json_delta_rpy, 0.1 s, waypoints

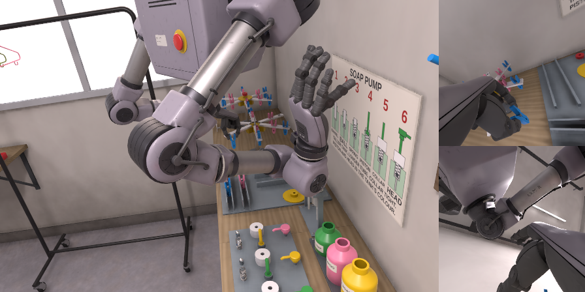R 70 -301 593, 60 -28 75, -75 12 65, 96, tips 15 -12 123, 26 105 124, 5 106 125, -16 106 122, -40 102 103. L 294 338 196, 1 -1 -100, -99 12 -1, 9, tips 15 -30 124, 22 -63 125, 5 -45 62, -12 -43 55, -28 -40 51. Base. Camera -421 -644 747, 49 75 -44, 79 -60 -14

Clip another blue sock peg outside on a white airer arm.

{"right": {"position": {"x": 0.0, "y": -0.1, "z": -0.3}, "rotation": {"roll": 0.3, "pitch": -0.1, "yaw": -0.2}, "thumb": {"thumb_x": -0.1, "thumb_y": 0.1, "thumb_z": 0.0}, "index": {"index_x": 0.0, "index_y": -0.1, "index_z": 0.0}, "middle": {"middle_x": 0.0, "middle_y": -0.1, "middle_z": 0.0}, "ring": {"ring_x": 0.0, "ring_y": -0.1, "ring_z": 0.0}}, "left": {"position": {"x": 39.5, "y": 77.7, "z": 45.3}, "rotation": {"roll": -0.2, "pitch": 0.0, "yaw": 14.9}, "grip": 0.00, "thumb": {"thumb_x": 2.4, "thumb_y": -11.2, "thumb_z": -3.1}, "index": {"index_x": -1.0, "index_y": 10.7, "index_z": -3.7}, "middle": {"middle_x": 0.0, "middle_y": 0.8, "middle_z": 0.5}, "ring": {"ring_x": 0.2, "ring_y": 0.8, "ring_z": 0.7}, "little": {"little_x": 0.2, "little_y": -0.1, "little_z": -0.1}}, "base": {"forward": -0.3, "left": -0.1, "turn_left": 0.0}}
